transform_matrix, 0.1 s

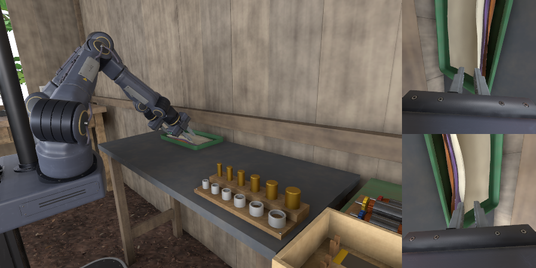R 610 -12 54, 67 3 -74, 74 3 67, 18. L 601 173 54, 67 2 -74, -74 -3 -67, 18. Base. Camera -17 -922 359, 58 77 -26, 79 -61 -6
right matrix: -0.041 0.742 0.669 0.610 0.999 0.030 0.028 -0.012 0.000 0.670 -0.742 0.054; gripper: 0.018
left matrix: 0.037 -0.740 0.672 0.601 -0.999 -0.028 0.024 0.173 0.001 -0.672 -0.740 0.054; gripper: 0.018
base: 0.000 0.000 0.000

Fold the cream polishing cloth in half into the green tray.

right matrix: -0.042 0.742 0.669 0.599 0.999 0.031 0.028 -0.011 0.000 0.670 -0.742 0.067
left matrix: 0.037 -0.739 0.673 0.591 -0.999 -0.028 0.024 0.174 0.001 -0.673 -0.739 0.067
